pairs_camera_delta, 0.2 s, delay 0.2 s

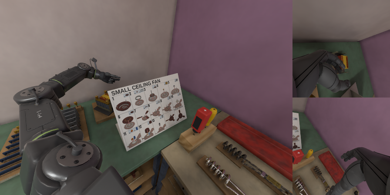R 299 -39 121, 0 82 58, 66 -43 61, 81, tips 13 -11 103, 20 89 104, 5 90 105, -8 34 56, -18 32 51. L -197 -137 673, 99 16 -2, -1 -8 -100, 28, tips 13 -19 104, 20 -60 105, 5 -59 105, -8 -34 56, -18 -33 50. Base. Head 41 35. Camera 1338, 0 -82 -58

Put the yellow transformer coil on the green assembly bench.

R: position x=+0 y=+0 z=+0 thumb thumb_x=+0 thumb_y=+0 thumb_z=+0 index index_x=+0 index_y=+0 index_z=+0 middle middle_x=+0 middle_y=+0 middle_z=+0 ring ring_x=+0 ring_y=+0 ring_z=+0 little little_x=+0 little_y=+0 little_z=+0 | L: position x=+40 y=+9 z=+71 rotation rx=-16.6 ry=-7.5 rz=-9.0 grip=-1 thumb thumb_x=+0 thumb_y=+0 thumb_z=+0 index index_x=+0 index_y=+0 index_z=+0 middle middle_x=+0 middle_y=+0 middle_z=+0 ring ring_x=+0 ring_y=-1 ring_z=-1 little little_x=+0 little_y=+0 little_z=+1 | base forward=+0 left=+0 turn_left=+0.0 | head pan=-0.2 tilt=-0.1
